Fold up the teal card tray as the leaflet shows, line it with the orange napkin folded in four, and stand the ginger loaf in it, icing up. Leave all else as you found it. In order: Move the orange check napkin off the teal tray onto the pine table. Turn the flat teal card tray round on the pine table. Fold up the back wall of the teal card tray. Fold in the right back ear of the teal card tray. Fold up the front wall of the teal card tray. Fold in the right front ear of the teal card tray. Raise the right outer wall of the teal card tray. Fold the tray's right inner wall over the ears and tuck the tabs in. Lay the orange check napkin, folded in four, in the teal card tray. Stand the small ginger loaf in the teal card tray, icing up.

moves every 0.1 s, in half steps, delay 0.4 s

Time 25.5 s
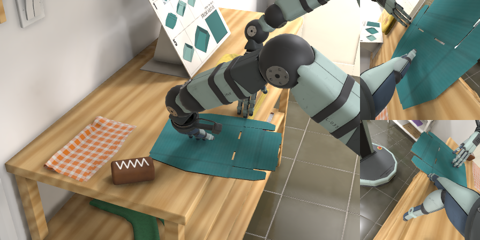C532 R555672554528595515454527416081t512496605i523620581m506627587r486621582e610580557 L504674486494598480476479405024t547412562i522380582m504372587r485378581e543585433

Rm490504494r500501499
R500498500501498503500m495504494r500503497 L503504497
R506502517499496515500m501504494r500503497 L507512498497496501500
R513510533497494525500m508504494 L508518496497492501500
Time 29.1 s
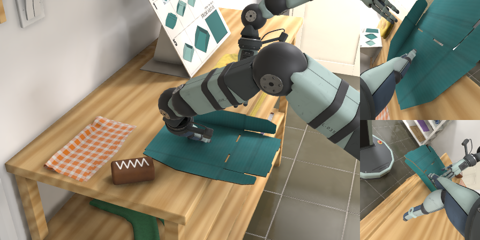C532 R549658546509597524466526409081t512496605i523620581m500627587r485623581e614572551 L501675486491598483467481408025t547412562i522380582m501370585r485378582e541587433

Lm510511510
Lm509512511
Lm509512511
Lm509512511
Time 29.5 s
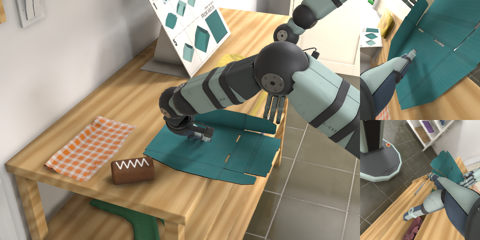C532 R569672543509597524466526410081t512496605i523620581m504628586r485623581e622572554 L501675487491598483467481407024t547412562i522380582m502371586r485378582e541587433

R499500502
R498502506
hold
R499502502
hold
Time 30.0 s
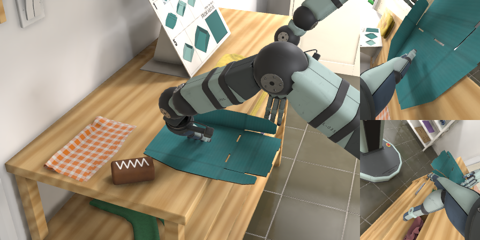C532 R569672543510597524466526410081t512496605i523620581m504629586r485623581e622572554 L501675487491598483468481407024t547412562i522380582m503371585r485378582e541587433

R500500500
R501498492
R499490463500502500500
R496484441500504500500
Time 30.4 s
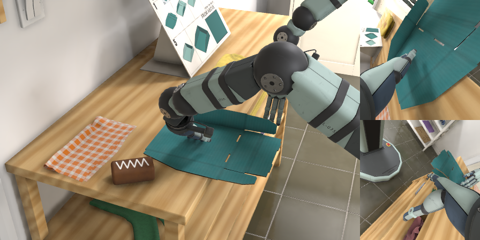C532 R568673544510597524466526410081t512496605i523620581m504629586r485623581e622572554 L501675487491598482468481407024t547412562i522380582m504371585r485378582e541587433

R489482438
R480484445
R470486455m500501499
R459486466499500502500r499504494 Lm509513512
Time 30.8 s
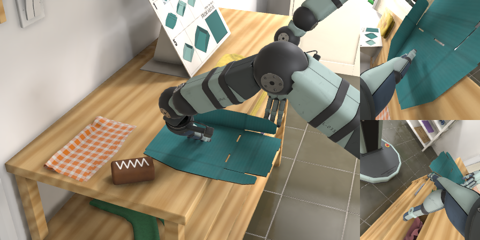C532 R568671538510597524465526410081t512496605i523620581m504629586r485623581e622571553 L501675487491598482468480407024t547412562i522380582m504371585r485378582e541587433

R449488477r499504494
R445490488
R446494501r499504494
R450498513
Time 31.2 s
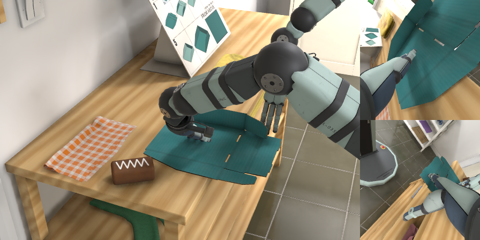C532 R563668527510596524464526410081t512496605i523620581m504629586r485622582e618569548 L501675487491598482468480407024t547412562i522380582m504371585r485378582e541587433

R455502524r498504494
R463504529r498504494
R473506533
R480492531r499500499
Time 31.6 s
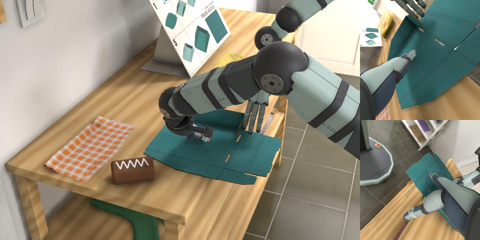C532 R551666526510597524464526410081t512496605i523620581m504629585r485625578e611571546 L501675487491598482468481407025t547412562i522380582m504371585r485378582e541587433

R490450520r499498503
R490422509r500497505 L513516500
R469436508505500498500r501498504 L513504511m508513512
R446464512510500495500r501498503 L511490521
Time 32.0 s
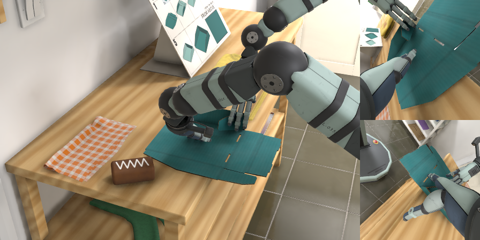C532 R544667532510597524465526410081t512496605i523620581m504629585r484628572e606574546 L501675487491598483468481407025t547412562i522380582m504371585r485378582e541587433

R438480513513500494500r501498503 L507476520m506511509
R438488505512500496500r501497503 L507466509m505509507
R444508483512500496500r501499501 L505456491m503505503
R448528463512500496500r500499501 L499458468m495491492
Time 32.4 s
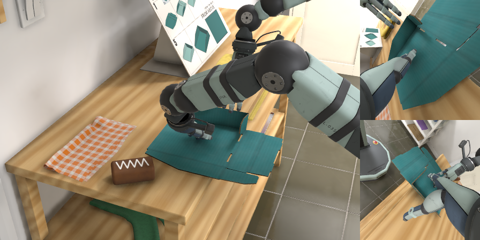C532 R539654534510596526465528411081t512496605i523620581m504629585r484624579e607572544 L502674489491598481467479408022t547412562i522380582m507375590r485378582e542587434

R446538456514500497500 L484474430m494487489
R452536463512500496500 L471490401498502499500m493489490
R474522479507500498500 L467496389500504500500m495495495
R494506493 L472496404
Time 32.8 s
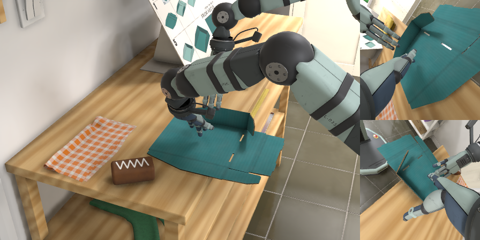C532 R525654534515593535466538414081t512496605i523620581m504629585r485622581e596576537 L503666489491597477466475409017t547412562i522380582m512385598r485378582e545584436

L488494446m499499499
hold
hold
hold
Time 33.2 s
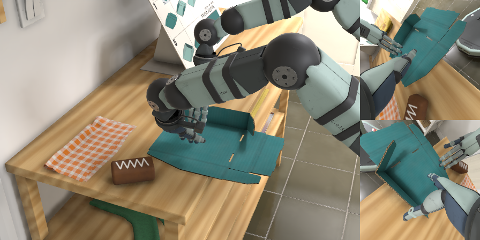C532 R517660528517590541467544416081t512496605i523620581m504629585r485622582e585584528 L497664471491597476465475410024t547412562i522380582m505372587r485378582e545581426

hold
hold
R506498500 L504500501
R506498500
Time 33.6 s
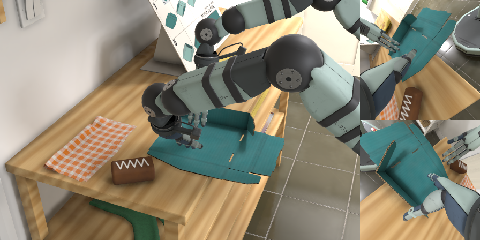C532 R517660528516590541467544417081t512496605i523620581m504629585r485622582e585584528 L495664465490597476464475410024t547412562i522380582m504372586r485378582e544580422

hold
R503500499
hold
hold
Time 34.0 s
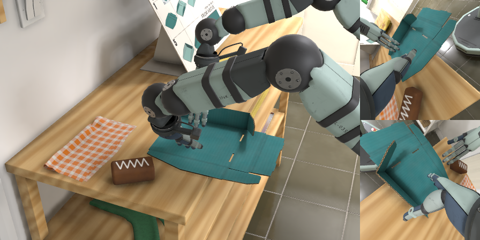C532 R517660528516590541467544417081t512496605i523620581m504629585r485622582e585584528 L495664465490597476465474410024t547412562i522380582m504372586r485378582e544580422

R508512501 L521504478
R515532501500498500500 L545510448
R515540501 L560512431e530464464
R509540499500498500500 L562514427
R504538500 L560514426
R502536501 L559516428498498499500
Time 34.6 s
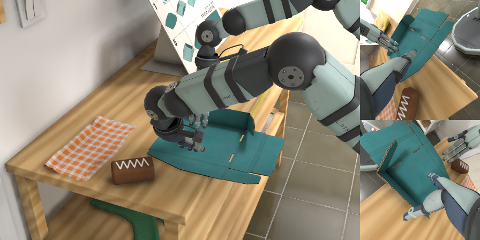C532 R518662528516590541467544416081t512496605i523620581m504629585r485622582e585583528 L498665461491597476465474410024t547412562i522380582m504372586r485378582e545579422

R504532501m499497503 L544532452
Rm498494507 L517554483
Rm498490511 L501558503
Rm497491511 L499542508
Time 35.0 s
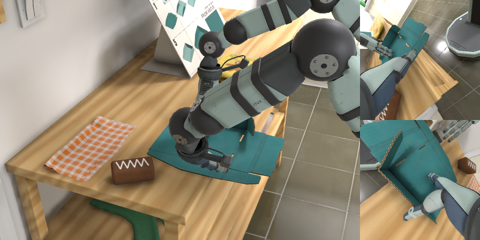C532 R519669528515590540468543416081t512496605i523620581m505631583r485622582e584586530 L510668445490597477465475410024t547412562i522380582m504372586r485378582e553571414

R504520495m495491511 L507522522
Rm493490511 L514508537
Rm492488512 L513492533
Rm492490510 L506480517
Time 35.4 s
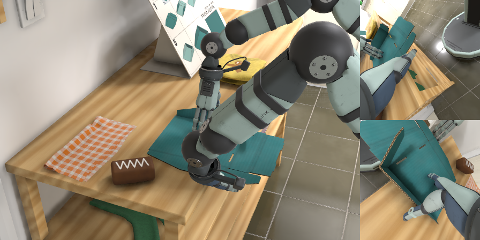C532 R519670529513592537467539414081t512496605i523620581m506632582r485622582e584587532 L514678442491597476465474410024t547412562i522380582m504372586r485378582e551572414

Rm492491509 L500470511
Rm493492507 L495464513
Rm493495505 L487462518r501497497
Rm494496504 L475460527m498494493
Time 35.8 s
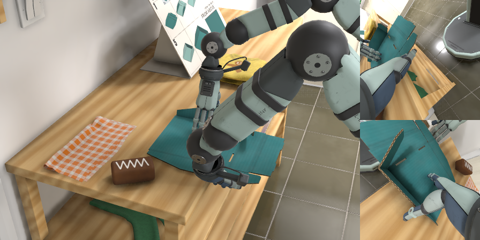C532 R519670528512593536467538413081t512496605i523620581m504630585r485622582e584587533 L517679447490596475466473410023t547412562i522380582m504374589r485380584e550573418

Rm497495505 L469464537m496493492r500498497
Rm504496505 L468468546m496492491r499497496
Rm512495506 L473474550m495492490
Rm512493508 L479482550m495493492r499499498
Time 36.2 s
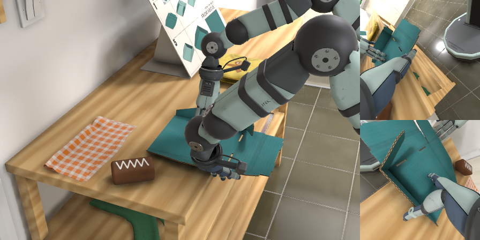C532 R519670528512593536467538413081t512496605i523620581m499630584r485622582e584587533 L515672449491596474465473410022t547412562i522380582m507376591r486380584e553571418

Rm512492509 L489492547m494493491
Rm512489512 L496500545
Rm512488512 L501510543m493489486r499498498
Rm512488512 L502518539m493488486
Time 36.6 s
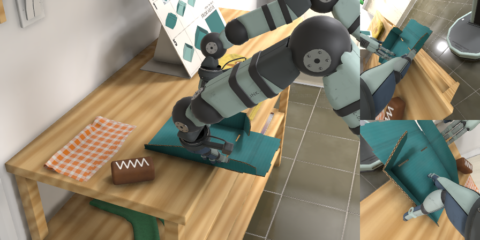C532 R518670528512592536466538414081t512496605i523620581m498631582r485622582e584587533 L509667457491596474465473410022t547412562i522380582m506375590r486379582e552572420

Rm512488512 L504522534m492486484r500500501
Rm512488512 L507524528m492486483
Rm512489510 L508530524m491485482
Rm512494505 L507528522m491485482
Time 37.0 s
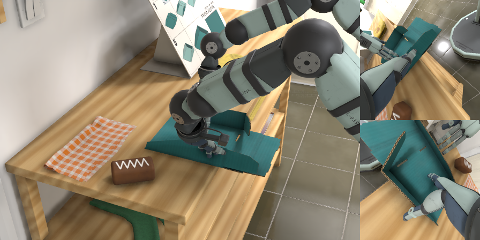C532 R518670528512592537465538415081t512496605i523620581m500630584r485622582e584587533 L508668465491596475465474410021t547412562i522380582m505378592r485377580e550574423

Rm512500499 L502506511m491487482
Rm512504494 L501472498m490489484r500501500
Rm512506492 L502442471
Rm511505491 L510430433m496498495
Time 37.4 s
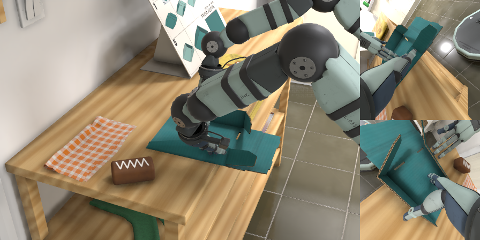C532 R518669528512592537464538415081t512496605i523620581m501625590r485622582e584586533 L509670467491597480465478409023t547412562i522380582m506374588r485378581e548576424

Rm508500499 L531454401m503502504
Rm503494508 L554496384m507505509
Rm499496507r500498502 L580548412m507505509
Ri499498503m495496507 L599592458m504505508e505496498
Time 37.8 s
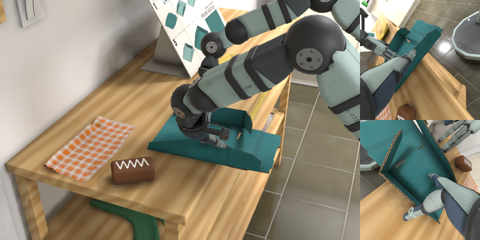C532 R518671530512593535464537414081t512496605i523620581m506632581r485622582e585587533 L509665466491597477465476410028t547412562i522380582m497363574r485379582e551573422

Rm492495507 L577580488m502504505e490506509
Ri499497503m491492511r500497502 L535536498m501502502
Ri499497504m490489514r500497503 Lm501501501
Ri500497503m490489513r501497504 Lm500501501
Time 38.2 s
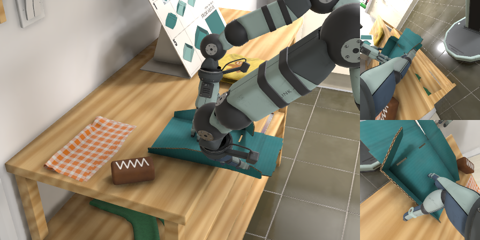C532 R519671528513592537466540415081t512496605i523621581m507635577r485622581e584587532 L523666444490597477466475410026t547412562i522380582m502367581r485379582e562565413

Ri502497502m491489513 Lm500501501
Ri504504495m493490512r502499502
Ri505504495m495492510r503501499 L497502503
Ri505504495m497494508r503503496 L496502505
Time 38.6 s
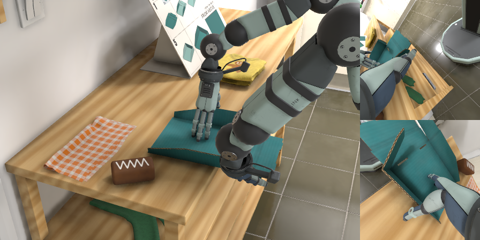C532 R519671528513592537468539414081t512496605i521620582m503634578r484621582e584587532 L530674443490597476466474410025t547412562i522380582m504370585r485379582e561565414

Ri501503496m499494508r503504494 L497502503
Ri498500500m500494508r501505494
Ri497499501m500493509r499502497
Ri498498502m500493510r498499502
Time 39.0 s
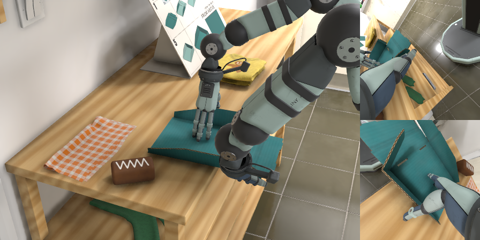C532 R519671527512592537468539413081t512496605i525622580m502633580r486620584e584587532 L530674443491597476465474410024t547412562i522380582m504371586r485379582e560565414

Rt500498500i499498502r498497504 L500500500
Rt499505500i499499501
Rt499517502m498492511
Rt500533501m497491512r500499501
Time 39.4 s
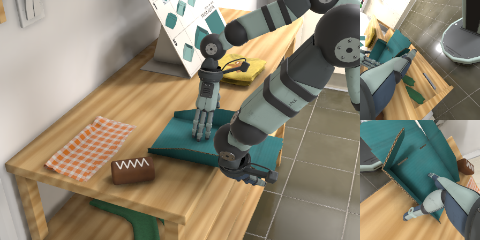C532 R519671528513592537468539414081t512496605i524622580m504635578r487625578e584587532 L530674443491597476465474410024t547412562i522380582m504371586r485379582e560566414

Rm496491512r499499501
Rt503521499m495490512
Rt503508499m495489513r499498501
Rt502504499
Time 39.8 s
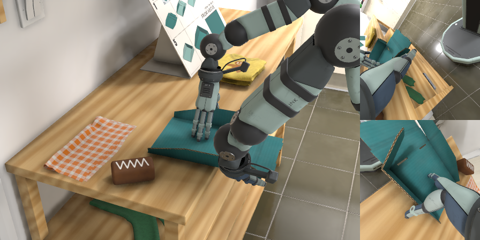C532 R519671528513592537467539414081t511505606i523621581m505634578r485623581e584587532 L530674443491597476465474410024t547412562i522380582m504371586r485379582e560566414

Rt501504499r500498501
Rt501506499r501500501
Rr502499502
hold
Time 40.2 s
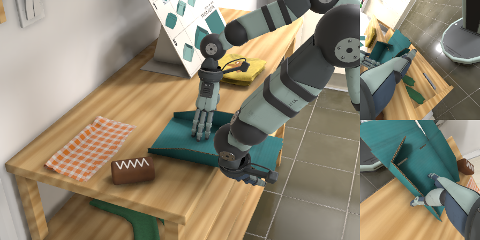C532 R519671528513592537468539414081t512527606i522621581m504635578r485622582e584587532 L530674443491597476465474410024t547412562i522380582m504371586r485379582e560566414

hold
hold
L522496508500496500500
L544490519500494500500
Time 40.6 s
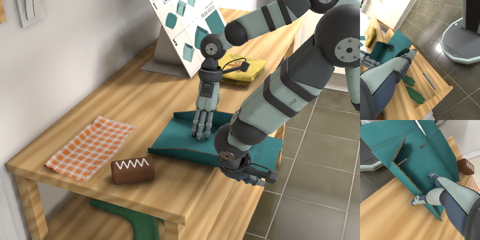C532 R519671528513592537468539414081t513529605i522621581m503635578r485621582e584587532 L530674443491597476465474410024t547412562i522380582m504371586r485379582e560566414

Rt513502500m500493509r500501499 L541482534500496500500
Rt514502499m500490512r499502498 L524478545
Rt514502499m500489513 L506478551
Rt510504499m499489513 L493478553r500501501
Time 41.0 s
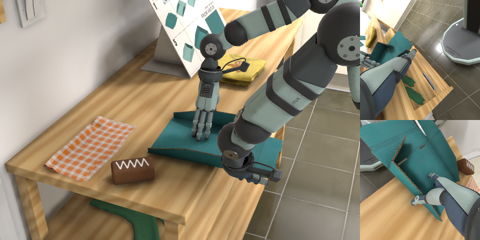C532 R519671528513592537468539414081t513529605i522621581m504635578r486621582e584587532 L531674444491597476467474409024t547412562i522380582m504371586r485379582e561565415

Rt503504499i500499501m498489513r499500500 L479480550r500500501
Rt490506499m497489513r500499501 L467486543r500500501
L457492535r499499500
L452496525r499498498
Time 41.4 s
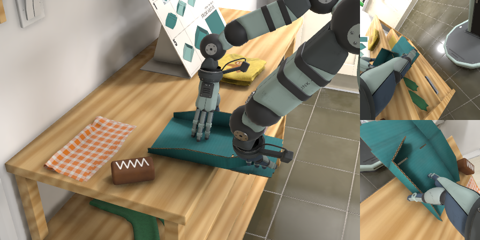C532 R519671528513592537467539414081t528532606i523621581m505635577r485623581e584587532 L537669454491597475468474409024t547412562i522380582m504372586r485380582e566562418

L450500513
L454504504r499502502
L456508496500498500500r498499498
L462502492
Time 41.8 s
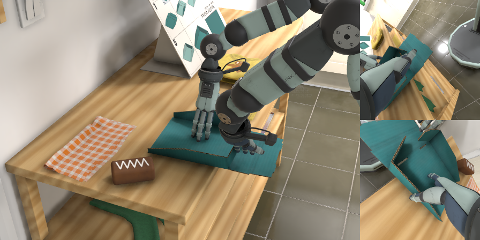C532 R519671528513592537467539414079t522536605i522620581m504635578r485622581e584587532 L531667462491597475468474409024t547412562i522380582m504372586r486379584e564564422

L477462493r498497495
L496426492502500501500r499497495
L529452468510500497500
L555504439515500495500r501500499
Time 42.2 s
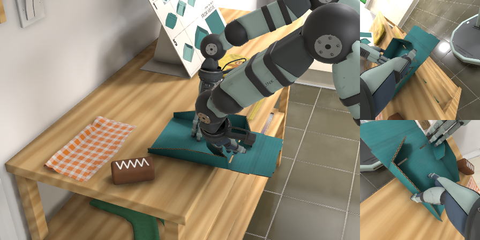C532 R519671528513592537467539414077t519537605i522620581m504635578r485622581e584587532 L520667464492597475469474409024t547412562i522380582m504372586r485380585e557568423

L565532424520500493500
L567538429522500493500r501500500
L562554448522500493500r500497496
L556570470522500491500
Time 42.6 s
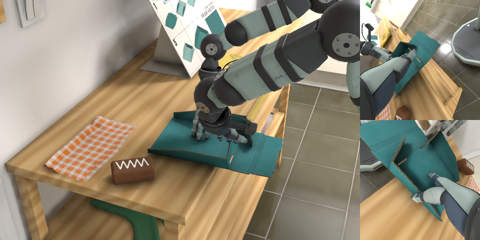C532 R519671528513592537468539414077t519538605i522620581m504635578r485622581e584587532 L520658461492597478468477408024t547412562i522380582m504372586r484379583e561565417

L551584485522500491500
L545588493522500493500
L530588505513500494500
L515582516505500498500
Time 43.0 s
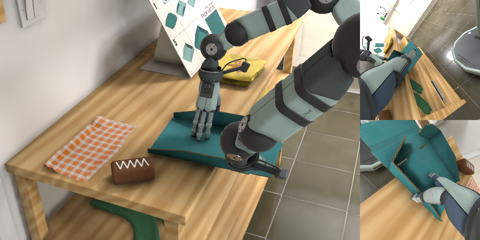C532 R519671528513592537467539414077t519538605i522620581m504634578r484622581e584587532 L536669446498600496468496406024t547412562i522380582m504372586r486381585e563565403

L509552533
L511520545
L513502545
L513494539
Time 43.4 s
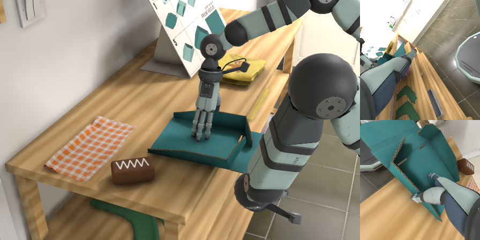C532 R519671528513592537467539414077t519538605i522620581m504634578r485622581e584587532 L544688446503600508468509406024t547412562i522380582m504372586r486381585e548577397

L513476522
L511456506
Rm500493510 L504442500
Rm499492510r501499502 L497434501
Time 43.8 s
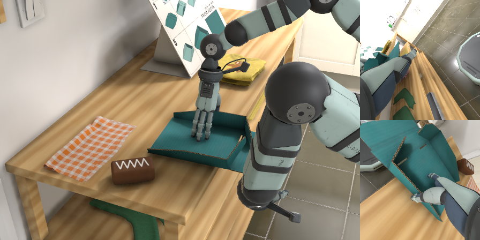C532 R519671528513592537468539414077t519538605i523620581m504634578r485622581e584587532 L547692454503600508467509406024t547412562i522380582m504372586r486381585e542583404

Ri500499502m499491512r501498503 L487434506m500499499
Ri499497504m498489514r502496505 L478438509
Rm498489514r501499501 L465442513r499495494
Ri499496505m497490513r501502497 L456448515r498495493
